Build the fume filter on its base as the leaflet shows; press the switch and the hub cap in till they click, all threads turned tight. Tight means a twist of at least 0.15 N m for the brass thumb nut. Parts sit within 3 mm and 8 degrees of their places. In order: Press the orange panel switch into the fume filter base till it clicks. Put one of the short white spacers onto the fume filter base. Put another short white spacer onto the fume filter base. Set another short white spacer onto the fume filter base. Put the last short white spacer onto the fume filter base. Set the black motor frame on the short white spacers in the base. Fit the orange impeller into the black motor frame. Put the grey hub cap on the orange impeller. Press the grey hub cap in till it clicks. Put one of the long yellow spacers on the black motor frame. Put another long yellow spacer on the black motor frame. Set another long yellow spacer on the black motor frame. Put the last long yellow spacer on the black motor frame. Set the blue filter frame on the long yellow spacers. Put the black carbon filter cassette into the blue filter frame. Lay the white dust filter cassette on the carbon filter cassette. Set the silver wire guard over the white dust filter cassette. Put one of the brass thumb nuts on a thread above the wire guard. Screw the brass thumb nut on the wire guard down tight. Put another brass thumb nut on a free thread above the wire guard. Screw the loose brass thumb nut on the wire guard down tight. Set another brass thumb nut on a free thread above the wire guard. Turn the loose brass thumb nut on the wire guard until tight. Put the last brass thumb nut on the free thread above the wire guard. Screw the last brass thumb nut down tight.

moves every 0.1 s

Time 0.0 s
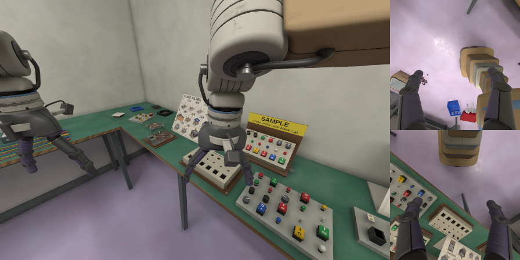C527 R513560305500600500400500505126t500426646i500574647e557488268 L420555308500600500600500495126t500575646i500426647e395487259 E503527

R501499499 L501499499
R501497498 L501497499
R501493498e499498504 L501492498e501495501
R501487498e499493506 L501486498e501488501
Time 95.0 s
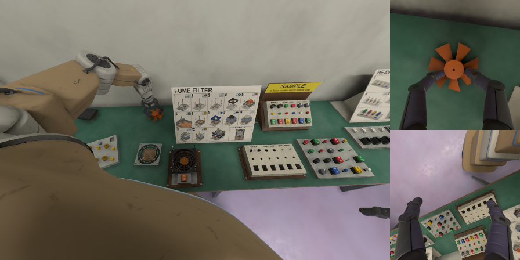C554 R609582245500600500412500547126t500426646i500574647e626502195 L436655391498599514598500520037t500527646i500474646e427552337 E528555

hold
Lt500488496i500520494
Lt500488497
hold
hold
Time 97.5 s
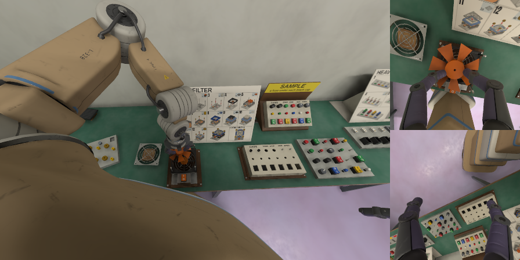C554 R609582245500600500412500547126t500426646i500574647e626502196 L483628312496599514596500529032t500524645i500476646e459529337 E528555

L509520491500499499500e516518496
L504522495
L501517498
L499511498
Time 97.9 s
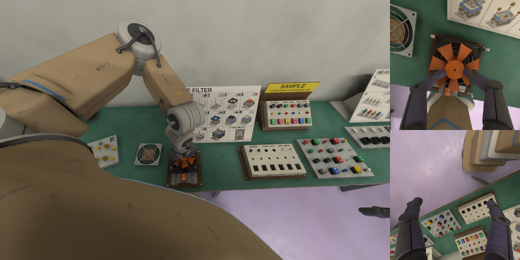C554 R609582246500600500412500547126t500426646i500574647e626502196 L487636310496599513596499529032t500524645i500476646e465536335 E528555

L499505499
hold
hold
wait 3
L498499500
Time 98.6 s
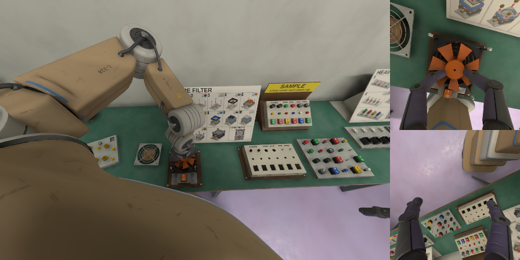C554 R609582246500600500412500547126t500426646i500574647e626502196 L487638310497599513596499529032t500524645i500476646e464538335 E528555

hold
hold
L498499499
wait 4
L499499500
hold
hold
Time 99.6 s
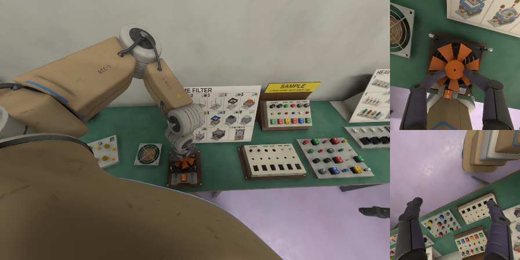C554 R609582246500600500412500547126t500426646i500574647e626502196 L486638310497599513596499529032t500524645i500476646e464538335 E528555

hold
L498500499
L498502500501500499500
L498504500502500499500
L498505500
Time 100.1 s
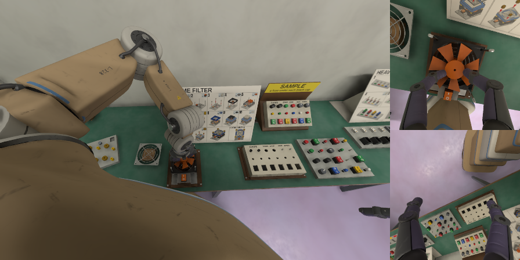C554 R609582246500600500412500547126t500426646i500574647e626502196 L486640310498599515596498529032t500524645i500476646e464539335 E528555

L499505499
L499505499
L499504499
L499504499
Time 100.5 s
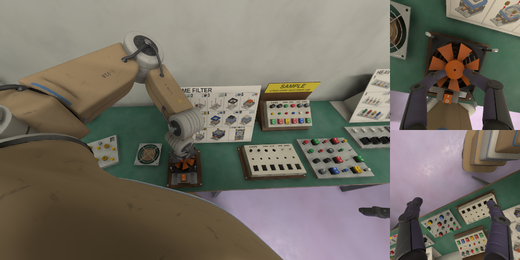C554 R609582246500600500412500547126t500426646i500574647e626502196 L486642310498599515596498529032t500524645i500476646e465541335 E528555

L499504499
hold
hold
hold
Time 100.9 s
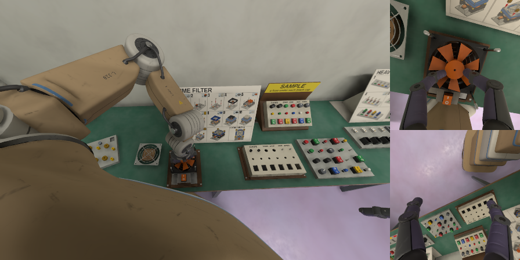C554 R609582246500600500412500547126t500426646i500574647e626502196 L486643310498599515596498529032t500524645i500476646e465542335 E528555

L498506500t500493498i500511497
L498512500t500499500i500501500
L499509500t500502500i500498500
L499502499t500504500i500496500
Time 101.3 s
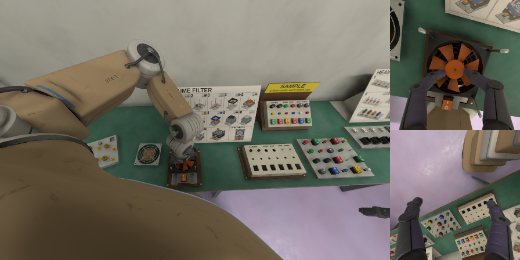C554 R609582246500600500412500547126t500426646i500574647e626502195 L486647310497599515596498529035t500526646i500474646e464545335 E528555

L499498499t500509500i500491500
L499497499t500517500i500483500
Li500486500
hold
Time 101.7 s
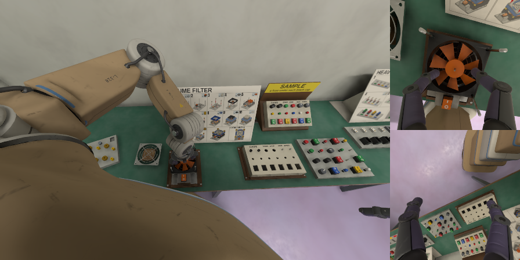C554 R609582246500600500412500547126t500426646i500574647e626502196 L486646310498599515596498529063t500541646i500461647e465545335 E528555

Lt500503500
hold
L498498500
L498494500
L497489501
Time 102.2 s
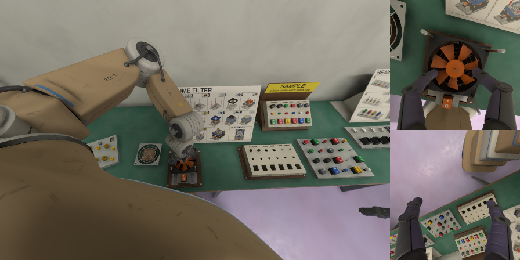C554 R609582246500600500412500547126t500426646i500574647e626502196 L486645310498599515596498529069t500543646i500458646e464544335 E528555

L493484504
L487480510t500494500i500506500
L477479519t500488500i500512500
L468481528t500488500i500512500
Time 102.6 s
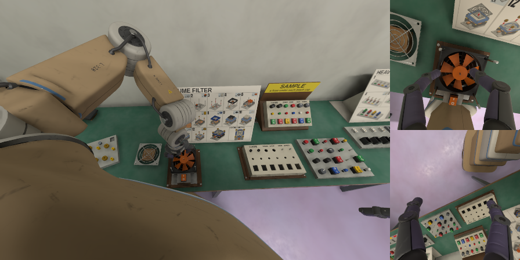C554 R609582246500600500412500547126t500426646i500574647e626502196 L480637316498599515596497529053t500535646i500465647e457537338 E528555

L461485533t500488500i500512500
L458488536t500488500i500512500e429491505
L461490533t500499500i500503500e434496499
L465492530t500494499i500509498e444496494
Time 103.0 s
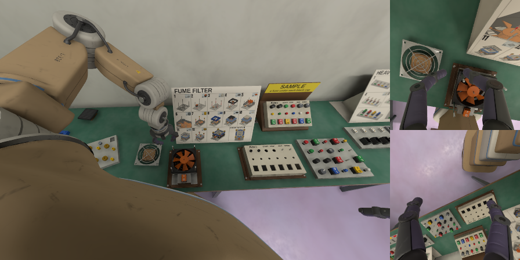C554 R609582245500600500412500547126t500426646i500574647e627502195 L466633329498599515596498529032t500525646i500475647e430533340 E528555

L473494523t500498500i500502500e458499492
L479494518t500493499i500509498e467502492
L486496511t500498501i500501501e479504493
L492497507t500496499i500506499
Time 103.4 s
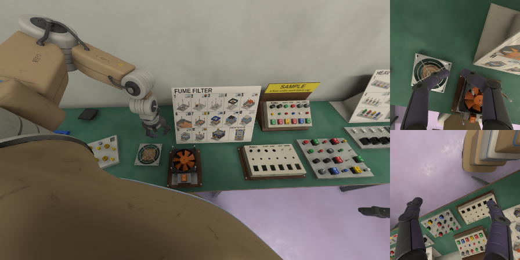C554 R610582246500600500412500547126t500426646i500574647e627502195 L457631337498599515596498529022t500520646i500481646e415533337 E528555

L496499503t500501500i500499501
Lt500501500i500498501
hold
hold
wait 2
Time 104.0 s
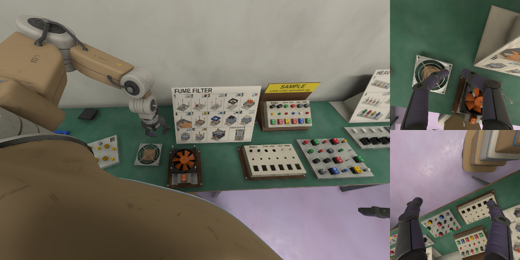C554 R610582246500600500412500547126t500426646i500574647e627502196 L456631338498599515596498529024t500520646i500480647e414534336 E528555

L500498499
hold
L500499499
hold
L500499499
hold
B500499509
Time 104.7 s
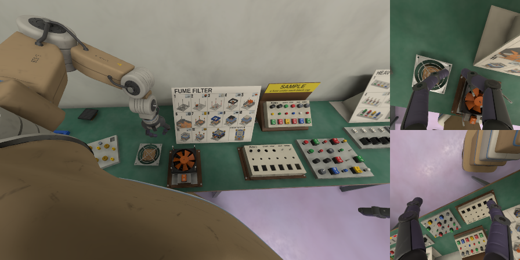C554 R610582246500600500412500547126t500426646i500574647e627502196 L456631338498599515596498529024t500520646i500480647e414534336 E528555

B501497525
B501494542
B501492556
B501491566
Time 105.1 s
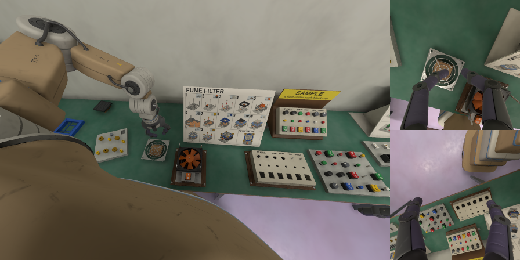C554 R610582246500600500412500547126t500426646i500574647e625502193 L456631338498599515596498529024t500520646i500480647e416533338 E528555

B502491571
B502491570
B502492561
B501493550
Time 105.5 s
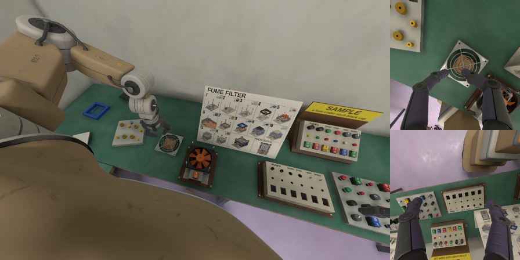C554 R610582246500600500412500547126t500426646i500574647e626502193 L456631338498599515596498529024t500520646i500480647e416534338 E528555

B501495535
B500498517
hold
L499499499
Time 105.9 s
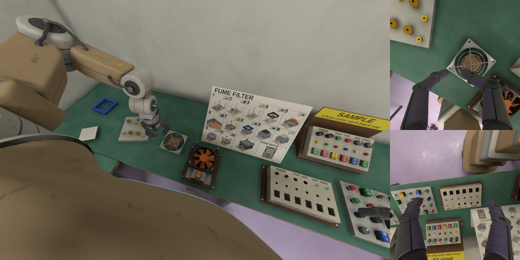C554 R609582246500600500412500547126t500426646i500574647e627502196 L456631338498599515596498529024t500520646i500480647e414534336 E528555

hold
hold
L499494500
L498490501
L493486505500499500500
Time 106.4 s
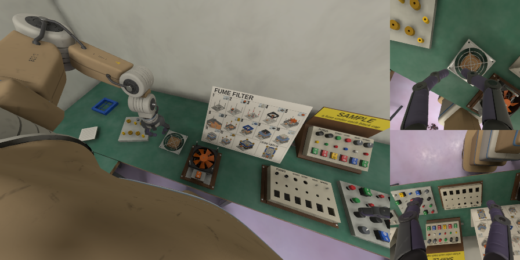C554 R609582246500600500412500547126t500426646i500574647e626502195 L456630338498599515596498529024t500520646i500480647e413532336 E528555

L487486510499497499500
L477492520498495499500
L468499529497493499500
L460507536496491499500
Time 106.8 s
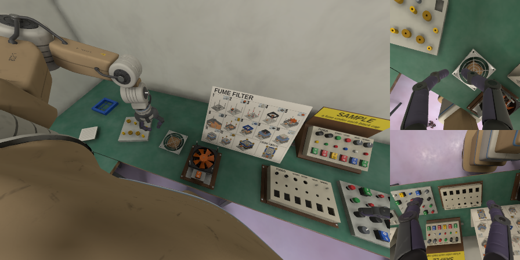C554 R610582246500600500412500547126t500426646i500574647e627502196 L448627346498599512594498535024t500520646i500480647e403531331 E528555

L454512541496490498500
L453515543497490498500
L453515543497490499500
L455515541497490499500
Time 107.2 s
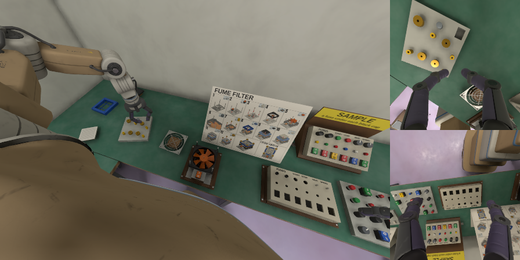C554 R610582246500600500412500547126t500426646i500574647e627502195 L429633363499600505587498549024t500520646i500480647e397535327 E528555

L459515537497491499500
L465516532497492500500
L473516525498494500500
L482515516499496501500
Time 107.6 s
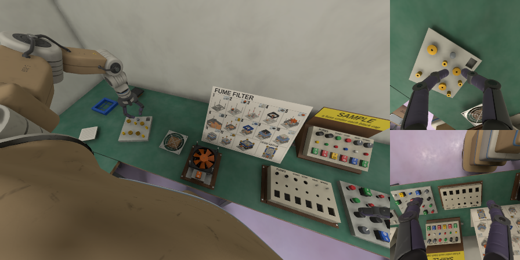C554 R610582246500600500412500547126t500426646i500574647e627502195 L415640376501600500581500558024t500520646i500480647e404540331 E528555

L489514510500497501500
L495510504
L498507501
hold
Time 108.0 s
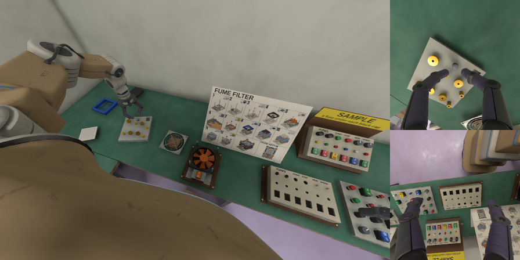C554 R610582245500600500412500547126t500426646i500574647e627502195 L411645379500600499580500560024t500520646i500480647e409544333 E528555

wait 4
L500498498
hold
L500498498
hold
hold
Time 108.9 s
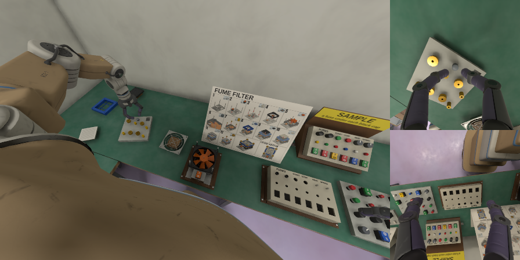C554 R610582245500600500412500547126t500426646i500574647e627502195 L412645379500600500580500560024t500520646i500480647e408544333 E528555

L500504498
L500510498
L501512498
L501510499t500496500i500505500
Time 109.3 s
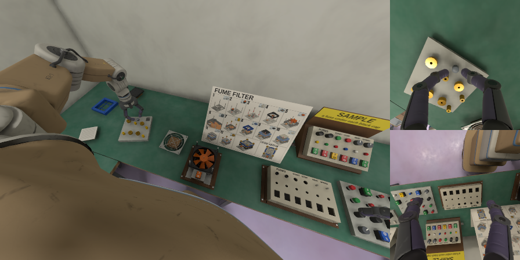C554 R610582245500600500412500547126t500426646i500574647e627502195 L412649379500600500580500560024t500520646i500480647e410547333 E528555

L500508499
L500505498t500496501i500505500
Lt500496501i500505500
Lt500495500i500505500
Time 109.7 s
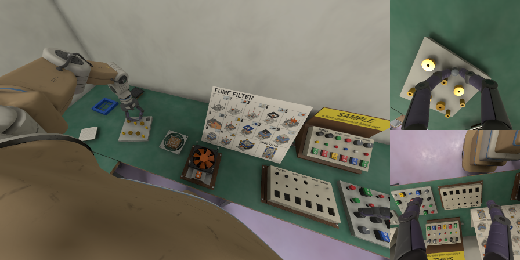C554 R610582245500600500412500547126t500426646i500574647e627502195 L412652379500600500580500560014t500516646i500485647e411549334 E528555

Lt500499499i500502499
Lt500494497i500509496
Lt500490495i500515493
Lt500486494i500519491
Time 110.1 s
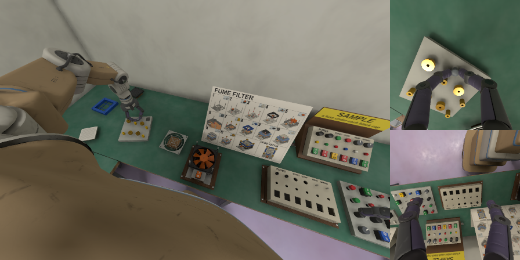C554 R610582245500600500412500547126t500426646i500574647e627502195 L412652379500600500580500560011t500514646i500487646e411549334 E528555

Lt500487495
L500493498
L502487497
L508480494
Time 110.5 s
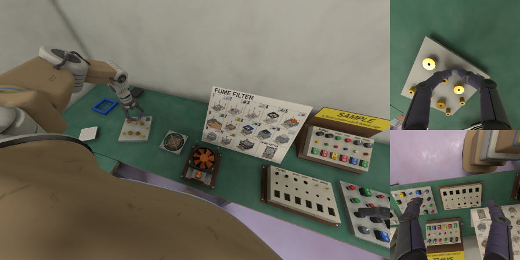C554 R610582245500600500412500547126t500426646i500574647e627502195 L412650379500600500580500560010t500514646i500487646e410547333 E528555

L516476488
L529477479500499500500
L540480472
L550484466500499500500
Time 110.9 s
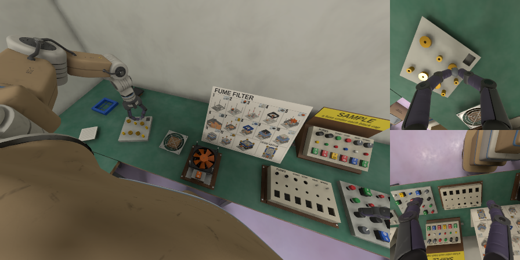C554 R610582245500600500412500547126t500426646i500574647e627502195 L423641372499600501579500561010t500514646i500487646e403540331 E528555

L555488463
L559491460499499499500
L558492460499499499500e521499511
L557492460499498500500e530497514
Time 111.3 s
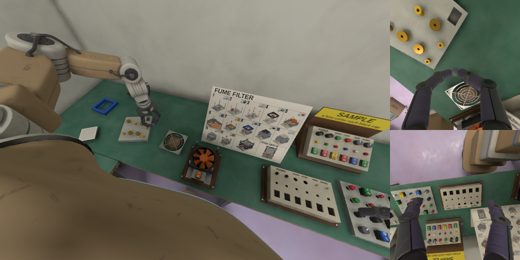C554 R610582246500600500412500547126t500426646i500574647e627502196 L443638359500600501579500562010t500513646i500487646e407539333 E528555

L558492460
L558492461
L557492461499499499500
L557491460499498499500
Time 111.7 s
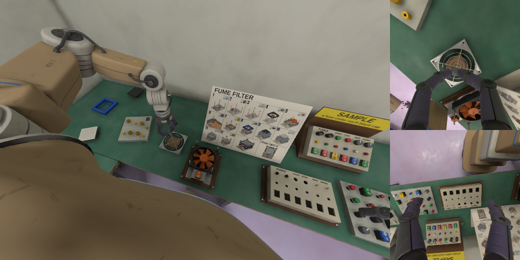C554 R609582246500600500412500547126t500426646i500574647e626502195 L470634341499600501578500563010t500513646i500487646e423539339 E528555

L556492461
L556493462e563493502
L554493463500499500500e564491497
L550495466500498500500e558495492
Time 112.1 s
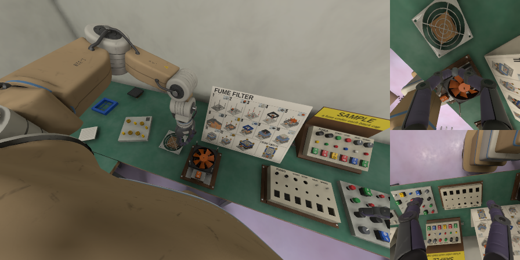C554 R609582245500600500412500547126t500426646i500574647e626502195 L492632325500600501576500564010t500513646i500487646e448537340 E528555

L544498469
L535503476
L524510482
L515513489
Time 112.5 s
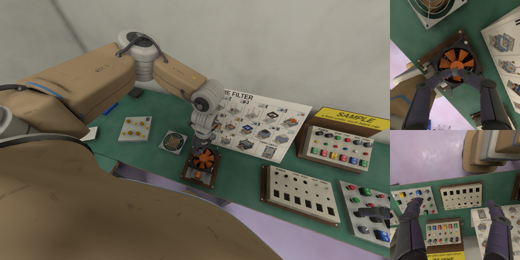C554 R609582246500600500412500547126t500426646i500574647e626502196 L507634315499600500576501566010t500513646i500487646e465540335 E528555

L508514494
L502512498
L499510498
hold
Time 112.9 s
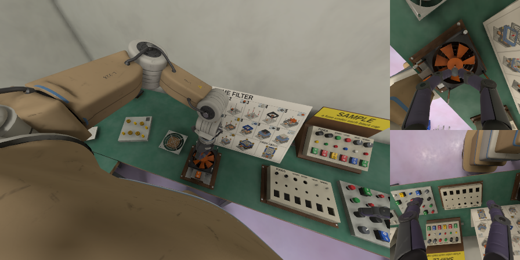C554 R609582246500600500412500547126t500426646i500574647e626502196 L510639314499600500575501566010t500513646i500487646e468544333 E528555

hold
L499499500
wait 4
L498499500
L497499500
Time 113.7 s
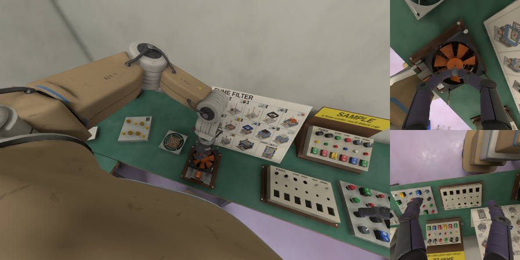C554 R609582246500600500412500547126t500426646i500574647e626502196 L510640314500600500576500566010t500513646i500487646e468545333 E528555

hold
L498499500
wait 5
L499500499
L499502500
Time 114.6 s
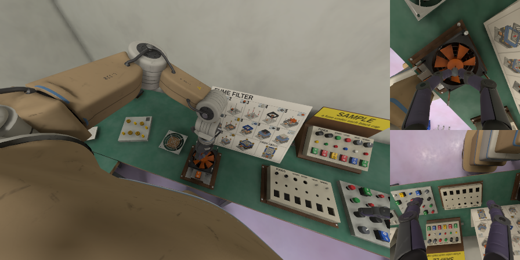C554 R609582246500600500412500547126t500426646i500574647e626502196 L510640314500600500576500566010t500513646i500487646e468545333 E528555

L499504500
L499505500
L499504499500499499500
L499504499
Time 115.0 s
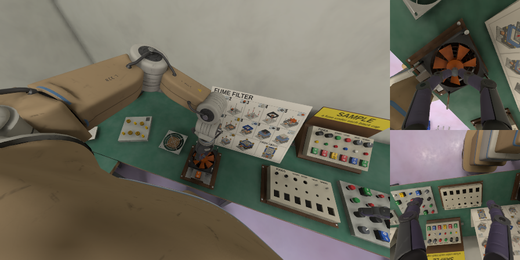C554 R609582246500600500412500547126t500426646i500574647e626502196 L510642314500600500575500566010t500513646i500487646e468546333 E528555

L498504500
L498504500
L499503500
L499501499
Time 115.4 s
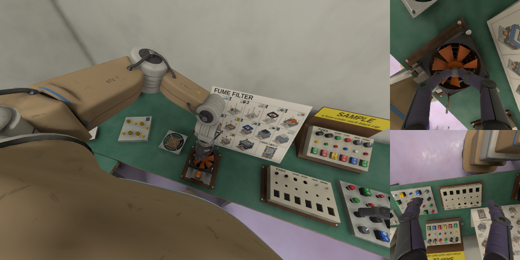C554 R609582246500600500412500547126t500426646i500574647e626502196 L510644314500600500575500566010t500513646i500487646e467548333 E528555

hold
hold
hold
L499500500t500494498i500509497
